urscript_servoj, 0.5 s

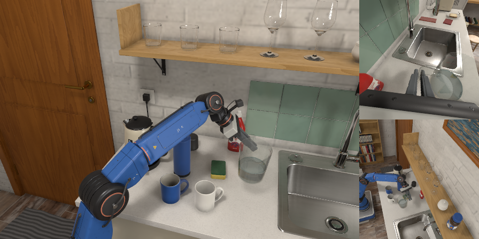R joints 31 19 58 -30 70 51, 920 -605 1082, 20 -66 -72, -98 -21 -8, 10. Camera -63 -604 1751, 83 26 -50, 30 -95 -1
servoj([0.5354, 0.3236, 1.0179, -0.5220, 1.2285, 0.8892])
rq_move(236)

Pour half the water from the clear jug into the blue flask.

servoj([0.4833, 0.2370, 0.9424, -0.3560, 1.2448, 0.8149])
rq_move(255)
